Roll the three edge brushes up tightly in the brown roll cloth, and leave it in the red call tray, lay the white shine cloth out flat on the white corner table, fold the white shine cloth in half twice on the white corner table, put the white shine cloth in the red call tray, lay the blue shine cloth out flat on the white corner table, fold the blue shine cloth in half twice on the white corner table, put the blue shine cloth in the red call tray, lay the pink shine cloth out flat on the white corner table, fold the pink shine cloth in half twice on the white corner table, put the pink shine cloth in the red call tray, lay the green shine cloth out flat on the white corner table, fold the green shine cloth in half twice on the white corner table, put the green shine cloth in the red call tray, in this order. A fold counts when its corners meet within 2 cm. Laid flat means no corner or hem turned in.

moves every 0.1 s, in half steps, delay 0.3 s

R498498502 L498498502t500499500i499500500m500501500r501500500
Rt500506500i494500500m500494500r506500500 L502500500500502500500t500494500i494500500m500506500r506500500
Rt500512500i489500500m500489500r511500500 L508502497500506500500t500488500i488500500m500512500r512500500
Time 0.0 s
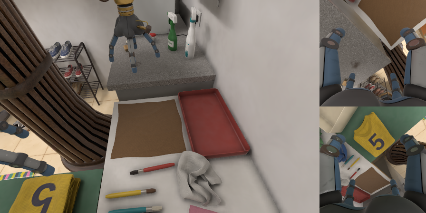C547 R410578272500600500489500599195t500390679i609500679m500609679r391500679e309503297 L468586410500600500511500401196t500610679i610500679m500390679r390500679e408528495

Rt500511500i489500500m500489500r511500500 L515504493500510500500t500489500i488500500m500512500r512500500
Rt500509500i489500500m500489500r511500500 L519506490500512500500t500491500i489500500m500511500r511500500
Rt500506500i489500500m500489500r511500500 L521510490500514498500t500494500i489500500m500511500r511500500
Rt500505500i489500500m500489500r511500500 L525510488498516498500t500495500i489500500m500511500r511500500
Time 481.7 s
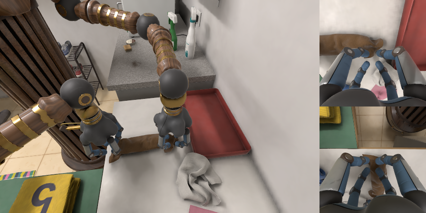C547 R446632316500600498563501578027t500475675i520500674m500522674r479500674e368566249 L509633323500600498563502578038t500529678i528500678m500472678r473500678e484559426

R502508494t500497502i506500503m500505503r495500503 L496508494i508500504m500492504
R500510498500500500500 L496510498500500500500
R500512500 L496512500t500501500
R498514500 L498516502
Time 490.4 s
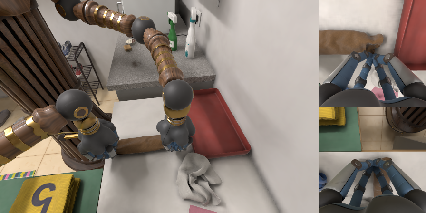C547 R445635312500600500563500578003t500489679i511499680m498512679r489502680e363568248 L512636319500600500563500578000t500510679i513501678m501492681r491500681e481560419

hold
hold
hold
hold
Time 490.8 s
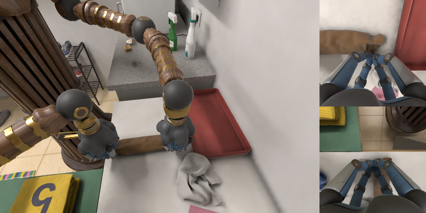C547 R445635312500600500563500578003t500490679i510499680m498512679r489502680e363568248 L512636319500600500563500578000t500510679i513501678m501492681r491500681e481560419

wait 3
Rm502471480
hold
R498494504 L498494504
R498490504498500500500 L500490506498500500500
R496488506 L501486508
R497486508498500500500 L501486508498500500500
R497484508496500500500 L503484508496500498500
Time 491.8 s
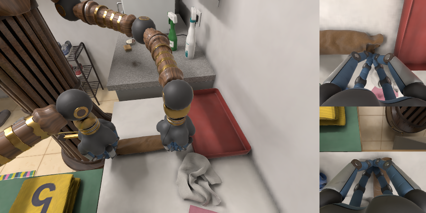C547 R445635312500600500563500578003t500490679i510499680m498512679r489502680e363567248 L511635319500600500563500578000t500510679i513501678m501492681r491500681e481559420

R497484508 L503482508e504488506
R497484508496500500500 L503482510496500500500
R494482506 L501482510496500500500
R497482508496500498500 L503482510496500500500
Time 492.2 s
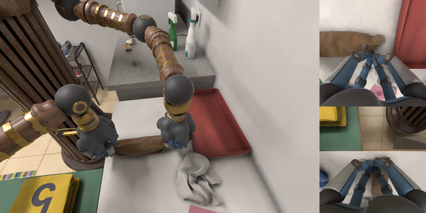C547 R445632313500600498563502578003t500490679i510499680m498512679r489502680e365565248 L512632320501600498563501578000t500510679i513501678m501492681r491500681e483558423

R497484510496500498500 L501482510496500500500
R497484512496500500500 L501482510496500500500
R497484512496500500500 L501484512496500500500
R497486512496500500500 L499486512496500500500
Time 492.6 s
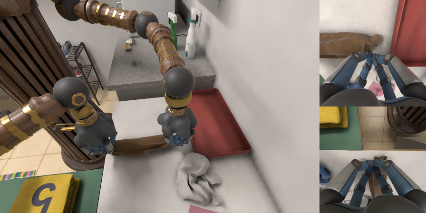C547 R444629314501600495563503578003t500490679i510499680m498512679r489502680e367563248 L513629321501600495563504577000t500510679i513501678m501492681r491500681e485556427

R497486514496500500500 L497486514496500500500
R497486516496500500500 L497484518496500500500
R497486518496500500500e524480504 L500484520496500500500
R498484522496500498500e524472504 L498484520496500498500
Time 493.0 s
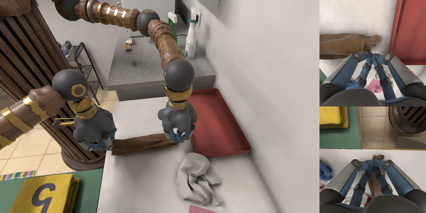C547 R444626316501600492563506577003t500490679i510499680m498512679r489502680e371561249 L513626323501600492563506577000t500510679i513501678m501492681r491500681e486556431

R498484522496500498500e527466506 L498486522494500498500
R496486524496500500500e531462508 L496486524494500500500
R496488524496500500500e531462508 L496488526496500500500
R496488524494500500500e531476510 L498490526496500500500e508502527
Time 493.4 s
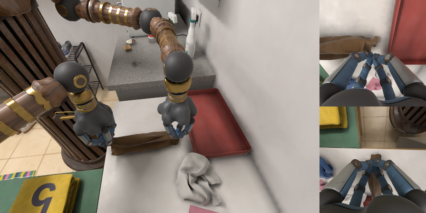C547 R443623320501599489563508577003t500490679i510499680m498512679r489502680e376554250 L513622327502599489563508577000t500510679i513501678m501492681r491500681e489555438

R496490524e529492510 L498492524496500500500
R498492524496500498500 L498490524496500500500
R496498522494500498500 L494496523494500500500
R496498522494500500500 L498496524494500500500
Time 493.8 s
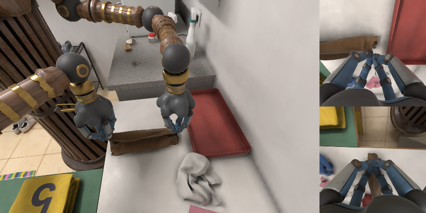C547 R443620325501599485563511577003t500490679i510499680m498512679r489502680e382548251 L513620332502599485563510577000t500510679i513501678m501492681r491500681e491555446

R498498526496500500500 L498498524494500500500
R496498526494500498500e537482517 L496500526494500500500
R496498526494500498500e540466521 L496500528494500500500
R496498528494500500500e542464523 L496500528494500500500
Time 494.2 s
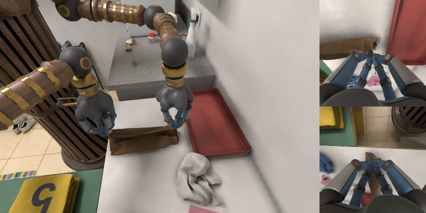C547 R442620330502598481563513576003t500490679i510499680m498512679r489502680e389547254 L512620337502598481563513576000t500510679i513501678m501492681r491500681e492558454

R496500528494500500500e542472525 L496500528494500498500
R496500528494500498500 L496500528494500498500
R496498526494500498500 L496496526494500500500
R496500526494500500500 L496498524494500500500
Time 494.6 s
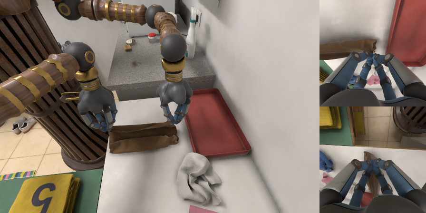C547 R442620335502597477563517575003t500490679i510499680m498512679r489502680e398540259 L512620342502597477563517576000t500510679i513501678m501492681r491500681e493560463

R496500524496500500500 L496500522494500500500
R496498520496500500500e528482520 L498500522494500500500
R495498518496500500500e528468524 L497500518
R497498514e520468519 L497498514498502500500
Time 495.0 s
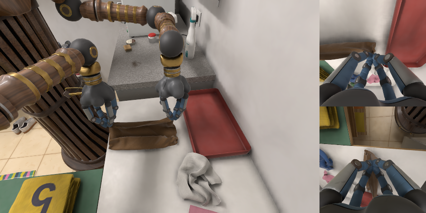C547 R441620340503596472564520575003t500490679i510499680m498512679r489502680e405539264 L511620347503596472563520575000t500510679i513501678m501492681r491500681e493563471

R499500510498500500500e515478515 L497500510498502500500
Re509488509
hold
hold
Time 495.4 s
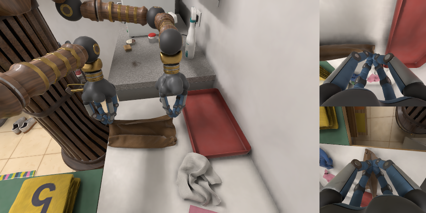C547 R441620343503595470564522574003t500490679i510499680m498512679r489502680e410532268 L511620351503595470564522574000t500510679i513501678m501492681r491500681e492564475

hold
hold
Re498514494 L498498502500498498500
Re498534494
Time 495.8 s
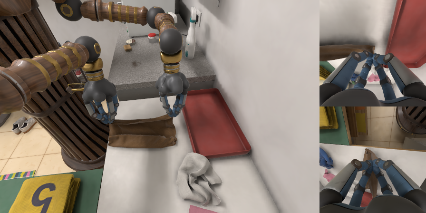C547 R441620344502595469564522574003t500490679i510499680m498512679r489502680e411532268 L511620351502595469564522574000t500510679i513501678m501492681r491500681e492564475

Re497554492
Re495562490
Re496566494
Re498568500
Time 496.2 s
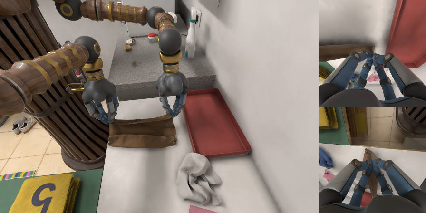C547 R441620344502595469564522574003t500490679i510499680m498512679r489502680e410538267 L511620351503595470563522574000t500510679i513501678m501492681r491500681e492564475

Re498564502
Re496564502
Re496562504
Re498548506
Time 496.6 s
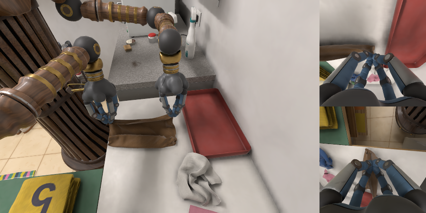C547 R441620344502595470564522574003t500490679i510499680m498512679r489502680e409552266 L511620351503595470563522575000t500510679i513501678m501492681r491500681e492564475

hold
hold
hold
hold
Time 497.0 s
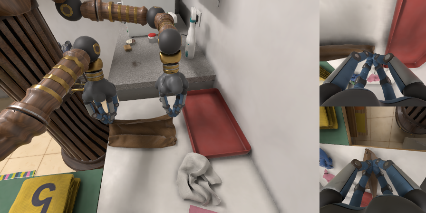C547 R441620344502595470563522574003t500490679i510499680m498512679r489502680e408562267 L511620351503595470563522575000t500510679i513501678m501492681r491500681e492564475

R496500506500500498500e502492500 L498500506
R497504510e506484502 L497504510
R497506514502500500500e508478503 L497506514502502500500
R497508518e510478503 L497508516
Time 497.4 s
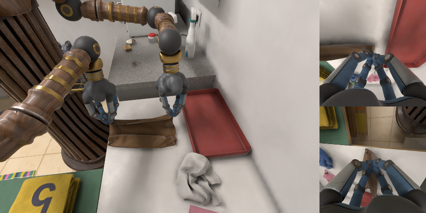C547 R441620344503595469564522574003t500490679i510499680m498512679r489502680e409561267 L511620351503595470563522574000t500510679i513501678m501492681r491500681e492564475

R498508520504500500500e510480505 L497508518502500502500
R498508520e510484505 L498510520502500502500
R496510522504498500500e510484505 L498510522504500500500
R496512522e513486507 L496510522504500500500
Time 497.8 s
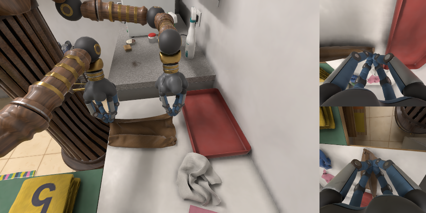C547 R441622347503595470564521574003t500490679i510499680m498512679r489502680e411556268 L511622354503596471564521574000t500510679i513501678m501492681r491500681e492565478

R496512522504500500500e510486505 L496512520504500500500
R496512520e511488507 L498512520504500500500
R495512518504500500500e508486505 L498512520504500502500
R497512518506500500500e507488507 L497512518504500502500
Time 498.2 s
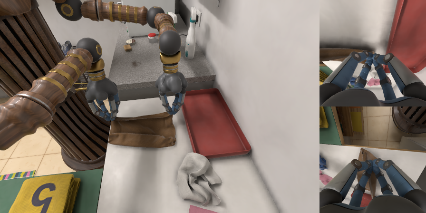C547 R440625351503596472563519575003t500490679i510499680m498512679r489502680e414553270 L510625359503596473563519575000t500510679i513501678m501492681r491500681e492566481

R497512516e504500502 L497512516504500500500
R497514516504500502500e504510504 L497512514504500500500
R495516516506500502500 L497518514504500500500
R497518514506500500500 L497518516504502500500
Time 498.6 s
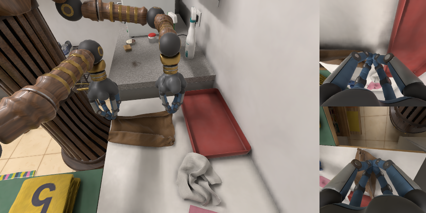C547 R440628355503597475563517575002t500490679i510499680m498512679r489502680e417550272 L510628363502597476563517575000t500510679i513501678m501492681r491500681e491566483

R497520514504500500500 L497518516504502500500e500500500
R497520514504500500500 L497520514506500502500
R495520516506500500500 L497520514
R497520514506500500500 L497520514504500500500
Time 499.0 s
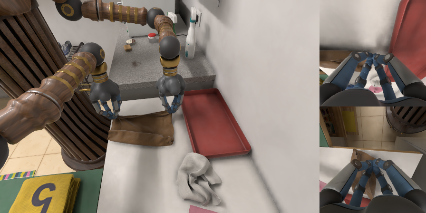C547 R440632359503598479563515576002t500490679i510499680m498512679r489502680e417554273 L510632366502598479564515575000t500510679i513501678m501492681r491500681e491567484

R497518512504498500500 L497518512506500500500
R497518512504498500500 L497518512
R497516510504500500500 L497516510504500500500
R497512508504500500500 L499512510504500500500
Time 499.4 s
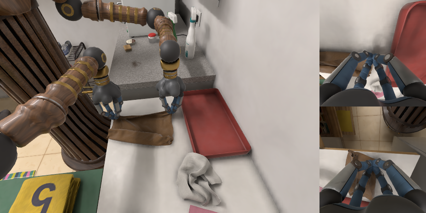C547 R440637362503598482563512576002t500490679i510499680m498512679r489502680e417558274 L510637369502598482564513576000t500510679i513501678m501492681r491500681e491568484

R496510506504500500500 L499510508
R498508506 L498506506502500500500
L498502502
R498500502
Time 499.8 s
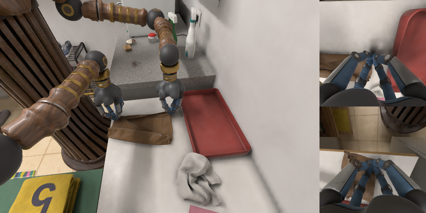C547 R439640364503599485563510577002t500490679i510499680m498512679r489502680e417562274 L510640371501599485564511576000t500510679i513501678m501492681r491500681e490570485

hold
hold
hold
hold
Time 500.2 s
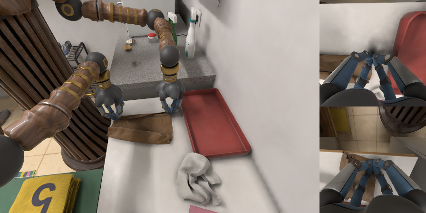C547 R439641365503599485563510577002t500490679i510499680m498512679r489502680e417562274 L510641372501599486564510576000t500510679i513501678m501492681r491500681e490570484

hold
L498498500
hold
hold
R498500500
hold
hold
R498498500
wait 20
Rt500519488i471501480m502473482r530498479 L498500500t500480487i474499482m499532477r530500477
Rt500507493i485501488m502486490r515498488 Lt500492493i487499490m499515488r514500488
R496500502t500491499i507501497m502505498r494498497 Lt500509499i505499498m499491498r490500499
Rt500485501i517501500m502515500r485498499 L498498502t500518502i514499501m499481500r483500499
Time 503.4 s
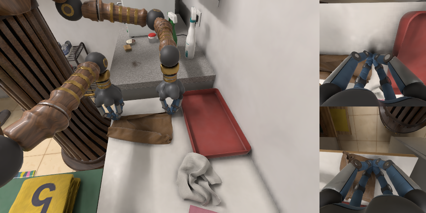C547 R439641364503599485563510577002t500490679i510499680m498512678r489502680e417562274 L510641372501599486564510576000t500510679i513501678m501492681r491500681e490570484

Rt500484501i517502500m502517502r483499500 Lt500517501i516499502m500477501
Rr487500502 Lt500510501i512499503m500484499
Rt500496500i505500500m500505501r495500501 Li504499501m500495499
Ri501500500 Lm500501499
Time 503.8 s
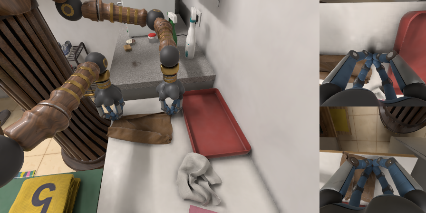C547 R439642365503599485563510577020t500479679i520500678m500519677r481500677e417562274 L509641372501599486564510576021t500522679i520501677m500482680r480500679e490570484

Rt500501500i499500501m500499500 Li499500500
R498500502 L498500502t500499500
R498500504
R498500504 L498500504
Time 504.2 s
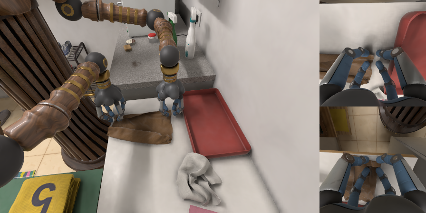C547 R439642365503599485563510577036t500472679i528500678m500527679r473500679e417562274 L509641372501599486564510576036t500528679i527500679m500472679r473500679e490570484

R498500504 L500500504
R498502506 L500500504
L498500504
R498500504 L498500504
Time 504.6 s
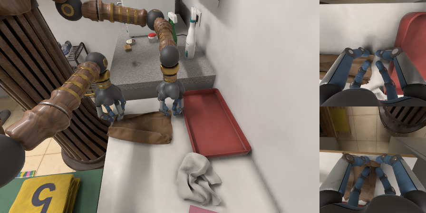C547 R439642365503599485563510577034t500473679i527500679m500526678r473500679e417563274 L510642372501599486564510576034t500527679i527500679m500473679r473500679e490570485

R496498506t500496500i505500500m501506501r496500500 L498498504t500504500i504500500m500496500r496500500
R497494508t500490500i511500500m501514501r490500500 L498496506t500506500i505500500m500495500r495500500
R499490508t500485500i516500500m501521500r485500500 L500492506
R499484508t500483500i518500500m500521500r482500500 L500488506t500502500
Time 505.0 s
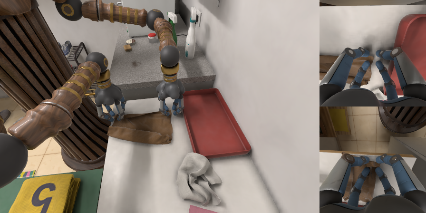C547 R439642366503599485563510577033t500473679i527500679m499526678r473500679e418563275 L510642373501599486564510576034t500526679i527500679m500473679r473500679e490570486

R497480508t500482500i518500500m500518500r481500500 L498484506
R497480510t500482500i519500500m500516500r481500500 L498480506e502490502
R497480508t500482500i519500500m500516500r481500500 L500480504e504484498
R498484506t500483500i519500500m500517500r481500500 L500480504
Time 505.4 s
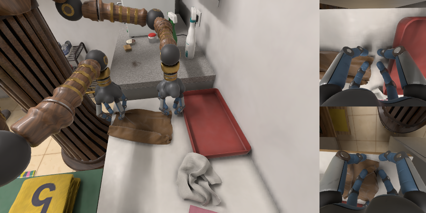C547 R439640368503599485563510577072t500455679i544500679m500547679r457500679e420562276 L510640374501599486564510576044t500532679i531500679m500468679r468500679e490569487

R500488502t500485500i517500500m500516500r483500500 L502480502
R500492498t500490500 L504480500500498500500
R504494496 L504480498
R509496491498502500500e500488498 L506478496502496502500
